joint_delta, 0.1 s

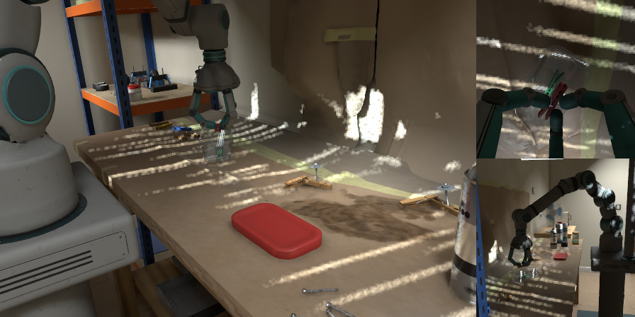R joints -38 23 21 79 0 57 69, 536 311 74, 0 0 -100, 85 -53 0, 16, tips 0 -20 161, 14 9 160, -14 10 160. Camera 6 -638 358, 49 81 -33, 84 -54 -7

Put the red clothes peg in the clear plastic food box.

R500522477520500480500485t500506496i500497499m500494498
